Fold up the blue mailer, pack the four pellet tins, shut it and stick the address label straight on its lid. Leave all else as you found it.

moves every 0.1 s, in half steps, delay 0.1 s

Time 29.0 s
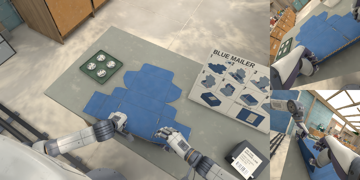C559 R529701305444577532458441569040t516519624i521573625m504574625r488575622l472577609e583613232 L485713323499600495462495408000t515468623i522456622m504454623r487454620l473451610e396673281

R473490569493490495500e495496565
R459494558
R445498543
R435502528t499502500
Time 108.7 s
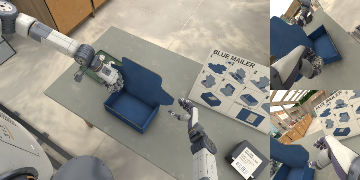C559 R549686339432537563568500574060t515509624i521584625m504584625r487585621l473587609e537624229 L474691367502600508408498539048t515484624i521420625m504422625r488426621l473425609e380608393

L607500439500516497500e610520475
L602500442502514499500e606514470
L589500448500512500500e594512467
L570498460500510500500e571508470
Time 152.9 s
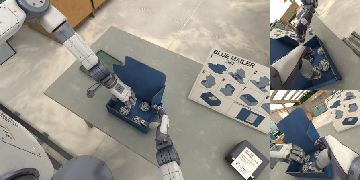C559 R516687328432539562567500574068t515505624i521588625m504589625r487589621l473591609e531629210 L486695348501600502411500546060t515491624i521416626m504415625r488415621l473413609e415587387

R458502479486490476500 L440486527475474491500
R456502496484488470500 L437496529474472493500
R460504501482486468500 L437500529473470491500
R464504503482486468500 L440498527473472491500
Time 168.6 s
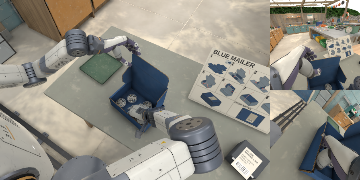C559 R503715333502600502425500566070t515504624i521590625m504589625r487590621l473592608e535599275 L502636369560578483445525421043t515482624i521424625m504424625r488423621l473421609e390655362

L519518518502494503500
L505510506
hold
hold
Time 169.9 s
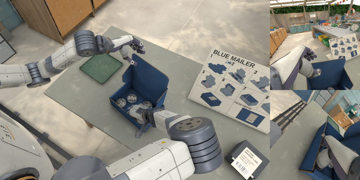C559 R503715333502600503425500566070t515504624i521590625m504589625r487590621l473592608e535599275 L505638372558580486447524419043t515482624i521424625m504424625r488423621l473421609e395655362

R500500503t500508500i500491500m500492500r500491500l500492501
R501500504500502500500t500512500i500487500m500488500r500488500l500488501
R501500507500506500500t500511500i500488500m500488500r500488500l500488500
R500500510500508500500t500509500i500495500m500495500r500495500l499497500
R501500507500506500500t500499500i500501500m500500499r500495500l499496500
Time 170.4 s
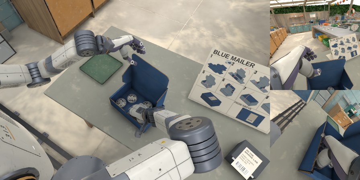C559 R504715334502600502426500567050t515514625i521578625m504579626r487579621l473580609e535600275 L505638372558580486447524419043t515482624i521424625m504424625r488423621l473421609e395655362

R501500504t500507499i500497500m500498499
Rt501514498i500493499m500495499
Rt501519497i500490499m500494499
Rm500493499
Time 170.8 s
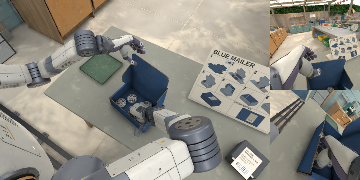C559 R504715335502600502428500569048t515515624i521577625m504579625r487574621l472576609e535600275 L505638372558580486447524419043t515482624i521424625m504424625r488423621l473421609e395655362

Rt501519496i499488498m500490498r500496500l500496500
R501500502i499487498
R502498503500502500500 L501500502500502500500
R505498506500510500500 L510500503500508500500
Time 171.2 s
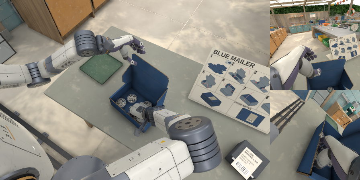C559 R504715336502600502428500569046t515516624i521576625m503579625r487571622l472573609e535600275 L505638372558580486447524419043t515482624i521424625m504424625r488423621l473421609e395655362

R509498511500518500500 L517500505500514500500
R508500514500522500500 L521502507498518501500
R508500514500522500500 L521500507500520500500
R506506511500518500500 L518500506500516500500
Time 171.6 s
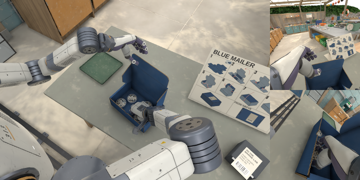C559 R505715337503600502435500576046t515516624i521575625m503578625r487571622l472572609e535600275 L508639373557580481440524423043t515482624i521424625m504424625r488423621l473421609e396653364

R505510506500512500500t500519497i500490498m501492499 L511500504500510500500
R501514502r501498500 L504500502
R503516500
R503518500
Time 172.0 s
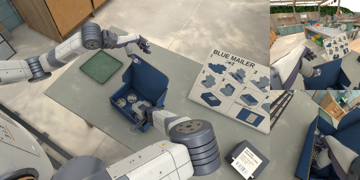C559 R506715339502600502443500582046t515515624i521575625m504578625r487570622l472572609e535601274 L510639373555580476434524429043t515482624i521424625m504424625r488423621l473421609e397650366

R503520500
hold
hold
R503518498
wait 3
L505502503
L507502505
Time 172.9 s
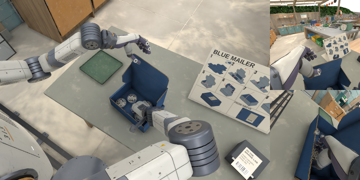C559 R506716339503600502443500582047t515514624i522574625m504577625r488570622l472572609e535602274 L510638373555580476434524429043t515482624i521424625m504424625r488423621l473421609e396651366

L508504507
hold
hold
hold
L502508503t500495500i500505500m500504500r500505500l500505500
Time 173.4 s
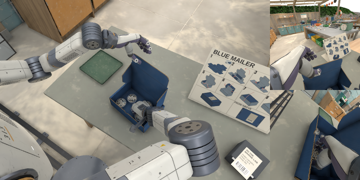C559 R506716339503600502443500582047t515514624i522574625m504577625r488570622l472572609e535602274 L510639374555580476434524429043t515482624i521424625m504424625r488423621l473421609e397650366

L502514503e491500502
L502528503t500495500i500505500m500504500r500505500l500505500
L504538505t500496500i500505500m500504500r500504500l500505500
L502548503t500496500i500505500m500504500r500504500l500505500
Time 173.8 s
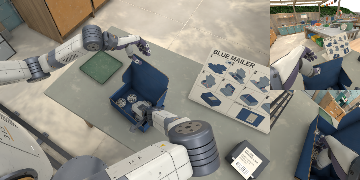C559 R506716339503600502443500582047t515514624i522574625m504577625r488570622l472572609e535602274 L510642374555580476434524429034t515477624i521429625m504428625r488428621l473426609e396651366

L504548505t500496500i500505500m500504500r500504500l500505500
L502536503t500496500i500505500m500504500r500504500l500505500
L504516505t500496500i500505500m500504500r500504500l500505500
L504504502t500496500i500505500m500504500r500504500l500505500
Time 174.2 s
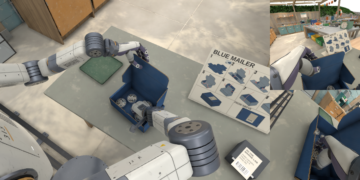C559 R506716339503600502443500582047t515514624i522574625m504577625r488570622l472572609e535602274 L510650374555580476434524429023t515473624i521436625m504433625r488433621l473433609e393654363

Lt500496500i500505500m500504500r500504500l500505500
Lt500496500i500505500m500504500r500504500l500505500
L502502503t499495500i500505500m500504500r500504500l500505500
L501504502503500495500t499495500i500505500m500504500r500504500l500505500
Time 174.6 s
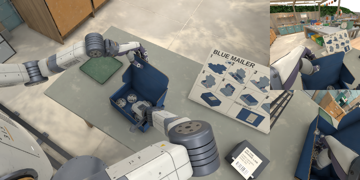C559 R506716339503600502443500582047t515514624i522574625m504577625r488570622l472572609e535602274 L511650374555580476434524429013t516468625i521442625m504438625r488438621l472439609e393654363

L499504498510500490500t500495500i500505500m500504500r500504500l500505500
L493506495518500484500t500495500i500506500m500504500r500504500l500505500
L491508492524500479500t500495500m500504501r500504500l500504500
L493510491527500476500t500500499i500501499m500504500r500505500
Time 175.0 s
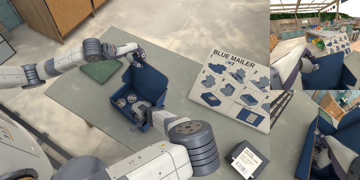C559 R506716339503600502443500582047t515514624i522574625m504577625r488570622l472572609e535602274 L510650373562577483437536431004t515463625i521446627m504443625r488443621l472445609e390656361

L495514494529500475500i500501499m500505500r500505500
L499518498529500475500t500489497i499509497m500502499r500508500l500504500
L502522503527500476500t502474491i499515494m500504497
L505526506527500476500t503462483i498521491m501506496
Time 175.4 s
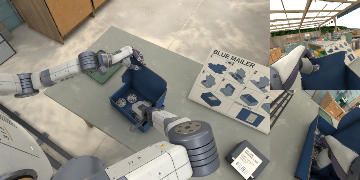C559 R506716339503600502443500582047t515514624i522574625m504577625r488570622l472572609e535602274 L508651372576565499447562443001t516464625i521447626m504448624r488452622l472450609e381663351

L508526507529500475500t504460480i498522490m501506496
L508526507527500473500t503463481m500504498r501505498
L508528507527500473500t503465482r501506497
L509532508527498473500m500506497
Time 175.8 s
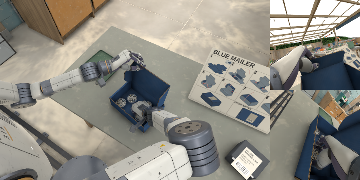C559 R506716339503600502443500582047t515514624i522574625m504577625r488570622l472572609e535602274 L509653372585551508457578455000t516460624i521447626m504449623r487452622l472451609e380667343

L510534510529498475500
L509536511527498476500
L507538509527500476500t503466483i498522490r502507496l501502499
L507538509526500475500
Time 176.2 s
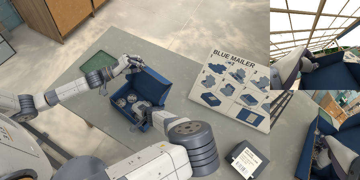C559 R506716339503600502443500582047t515514624i522574625m504577625r488570622l472572609e535602274 L510656374593533517473592472000t516460624i521448626m504449623r487452622l472451609e384671330

L510538510526500475500
L510536510523498477500
L509534508519498482500
L508528507513500487500
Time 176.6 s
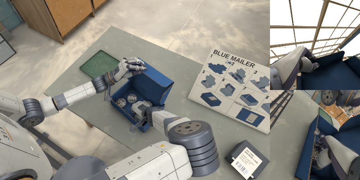C559 R506716339503600502443500582047t515514624i522574625m504577625r488570622l472572609e535602274 L511661375597512521489599490000t516460624i522448626m504449623r487451622l472451609e391671325

L506522508507500492500e516494510
Le507496509
hold
Lt502466482r503509495
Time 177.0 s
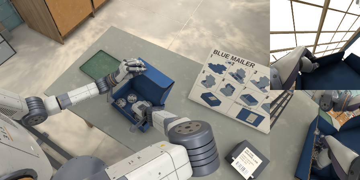C559 R506716339503600502443500582047t515514624i522574625m504577625r488570622l472572609e535602274 L511662375598506521495600496000t516460624i522448626m504449623r487451622l472451609e395670326

hold
hold
L504514505t500482493i498511496m500504498r500505498l501501500
L502518506495500504500t499500500i499500500m500501500r499500500l499500500
L499524506492500506500t500502500i500498500m500498500r499498500l499498500
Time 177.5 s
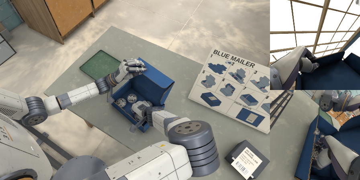C559 R506716339503600502443500582047t515514624i522574625m504577625r488570622l472572609e535602274 L511663375598506521495600496000t516461625i522448626m504448624r488450622l472450610e395670327

L498530507491498507500t500504500i501495501m500496500r500496500l500496500
L494534505487496510500t500509500i500487500m500488501r499487499l500485500
L491534502484496512500t500520499i500475497m500476500r500479498l501472498
L490534497481496515500t500516500i499476496m501477500r500478497l502477498
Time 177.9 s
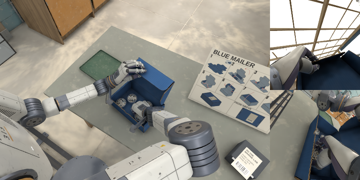C559 R506716339503600502443500582047t515514624i522574625m504577625r488570622l472572609e535602274 L510667374597512522490599491014t516468625i522440627m504438625r486437623l472438610e393671325

L491532495479494519500t500509500i499480495m501482499r502485497l502484497
L491530495479494519500i498489497m501491499r502493497l500498500
L493528495479494519500i499499500
L497524500486496514500i500507503m499501500r500501499l499503501
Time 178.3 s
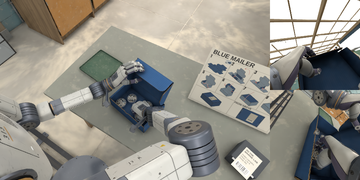C559 R506716339503600502443500582047t515514624i522574625m504577625r488570622l472572609e535602274 L508672372594526523479595479050t516481625i520416622m505415624r489414620l474416608e388672321

Li501509503m499504501r500504500l498506501
Li501507502m499507502r500506501l498507501
Lm499509501r500507501l498508501
Li500502500m500509500r499507501l498509501
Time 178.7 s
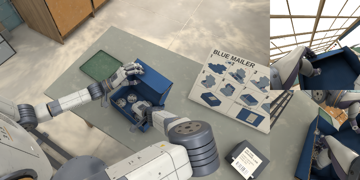C559 R506716339503600502443500582047t515514624i522574625m504577625r488570622l472572609e535602274 L507673372593530523476594476045t515481625i521424625m504417626r489415620l473419609e386673319

Lm500510499r499507501l498508501
Lm500509499r499508501l499507501
Lm500507499r499510500
Lr499511500l499504500
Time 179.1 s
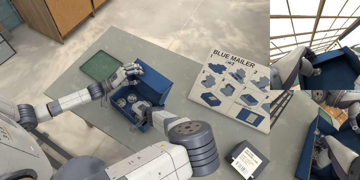C559 R506716339503600502443500582047t515514624i522574625m504577625r488570622l472572609e535602274 L507673372593530523476594476040t515481625i521426625m504424626r488420622l472425610e386673319

Lr499511499
Lr500511499l499501500
Lm500499500r500511498
Lm500498500r500512498l500499500
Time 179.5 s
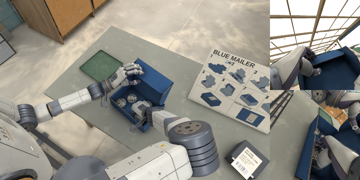C559 R506716339503600502443500582047t515514624i522574625m504577625r488570622l472572609e535602274 L507673372593530523476594476038t516480625i521426625m504428625r487422622l471427610e386673319

Ll501498499
R502502503500500500500 Lr500511498l501497499
Lm500499500l501497500
hold
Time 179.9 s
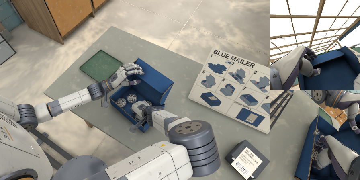C559 R506715339503600503443500582047t515514624i522574625m504577626r488570622l472572609e535602274 L507673372593530523476594475039t516480625i521426625m504426625r487427622l472425609e386673319

hold
Lr500506499
R501500502
Lr500504499
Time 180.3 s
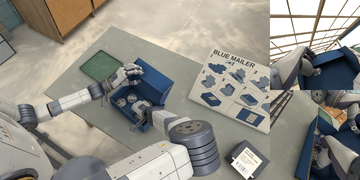C559 R506715339503600503443500582047t515515624i522575625m504578626r488570622l472572609e535602274 L507673372593530523476594475040t516480625i521426625m504426625r487429621l472423609e386673319

R501502502 Lr500503499
Lr500502499
R501500502
Lr500501500
Lr500501500
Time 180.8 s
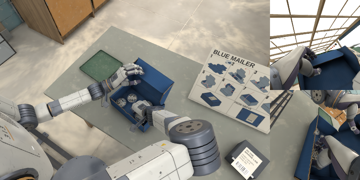C559 R506715340503600502443500582047t515515624i522575625m504578626r488570622l472572609e535601274 L507674372592530523475594475040t516480625i521426625m504426625r487428621l473423609e386673319

Lr500501500
R500504500t501519497r500498499 Lt499501499i500499500m500499500r500500501l500499500
Rt501509499i499495499m500496499r500499500 L501502502497498502500t499506499i500494500m500494500r500494500l500493499
Rt500499500i500501500m500501500r500501500 L499498498495496504500r500493500l500492499
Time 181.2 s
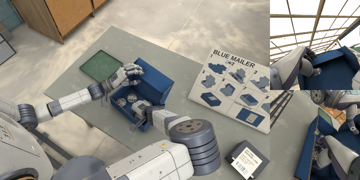C559 R506715340503600502443500582047t515515624i522575625m504578626r488570622l472572609e535601274 L507674372592531523475594475040t515481625i521426625m504425625r488427621l473423609e386673319

Rt500498500i500502500m500503500r500503500l500503500 L495486491493492508500t500505500r500493500
Rt500496500i500504500m500504500r500505500l500505500 L489476483493490513500r500496500l500499500
Rt500491500i500511500m500510500r501512501l500515500 L486464476491488517500
Rt500491500i500512500m500507500r500515500l500515500 L485458471487486523500
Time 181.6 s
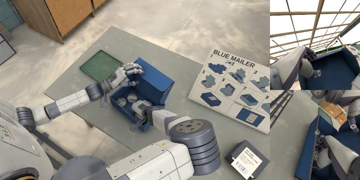C559 R506715340503600502443500582052t515512624i522577625m504581626r488573622l472575609e535601274 L506671370589536526472591470052t515487624i521420625m504420625r488418621l473416609e383673315

R502506499t500493500i500508500 L488454469483486526500r499500500
R502514496t500499500i499502500 L493456472481488528500r500501500
R502510496t500502500 L499456476479490529500r500502500l500501500
R500498497 L502456480478492530500e521498530
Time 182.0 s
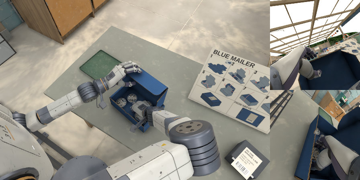C559 R506716339503600503443499582069t515504624i521588625m504587625r488587622l472590609e535602274 L503663364579554529460581458052t515487624i521420625m504420625r487417621l473416609e381674309

R499484498t500503500 L506456488478494530500e532496554
R498468501t500501500 L508458497478492530500e546492568
R491468507498496501500 L511454501478492530500e564486572
R478478515500490503500 L512454503479494532500e575476576
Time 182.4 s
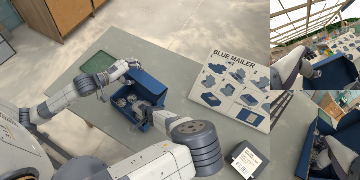C559 R506713339503600503443500582067t515506624i521588625m504588626r488588622l472590609e536599273 L503654361564573523447564444052t515487624i521420625m504420625r488419621l473417609e388673317

R469492522499486506500 L517460509479496532500e581466577
R464500526499486506500 L522468518479494532500e581456577
R460504527499486506500 L527480525479496529500e575452576
R458504528501486504500 L531490529480498526500e561450571
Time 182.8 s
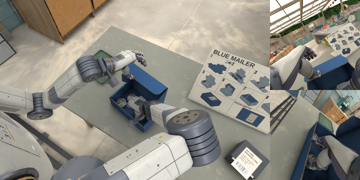C559 R500710343500600502436498577067t515506624i521588625m504588626r488588622l472590609e533597279 L506647363546588514438542434052t515487624i521420625m504420625r488419621l473417609e404666333

R460504527501486504500 L525498529485498520500e544456559
R466502524501486504500 L517498522490498513500e526466543
R474502518501490504500 L509502511496500508500e513482523
R483500511500494503500 L504500505e505492509
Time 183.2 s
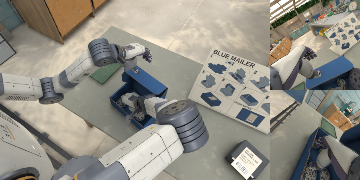C559 R492711348496600502429496570067t515506624i521588625m504588626r488588622l472590609e528599286 L511646368532595504434525429052t515487624i521420625m504420625r488419621l473417609e413658345

R491500505 L500500500500500500500e501498502
R496500501500498500500
L500500500
hold
